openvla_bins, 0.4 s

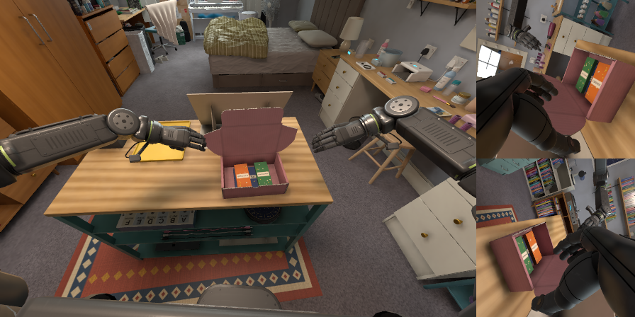R 286 -37 572, -36 31 88, -89 18 -43, 64, tips 13 1 104, 18 78 105, 4 78 105, -10 79 102, -23 79 90. L -152 -33 572, 26 24 94, -97 3 26, 66, tips 13 0 104, 18 -79 105, 4 -78 105, -10 -78 102, -23 -77 91. Base. Camera 1404, 0 -66 -75

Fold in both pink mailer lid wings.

130 128 131 128 128 128 204 128 128 128 128 128 128 128 128 128 128 128 128 128 128 128 131 127 131 128 128 128 208 128 128 128 128 128 128 128 128 128 128 128 128 128 128 128 145 85 153
